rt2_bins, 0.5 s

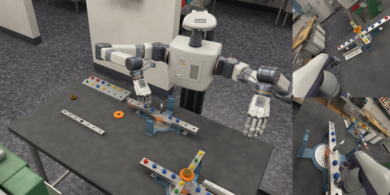R 464 -130 86, 1 2 -100, 63 77 2, 14, tips 15 26 125, 16 66 126, 7 45 65, -10 42 58, -22 41 52. L 557 383 213, 0 0 -100, -100 0 0, 96, tips 15 12 123, 21 -106 124, 4 -106 125, -13 -107 122, -28 -104 102. Base. Camera 1465 308 971, -73 -32 -61, -41 91 2

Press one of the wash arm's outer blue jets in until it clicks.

0 128 128 133 128 128 128 213 128 128 128 128 128 128 127 127 132 128 126 131 128 127 132 128 128 128 128 128 128 0 128 128 128 128 128 128 128 128 128 128 128 128 128 128 128 128 128 128
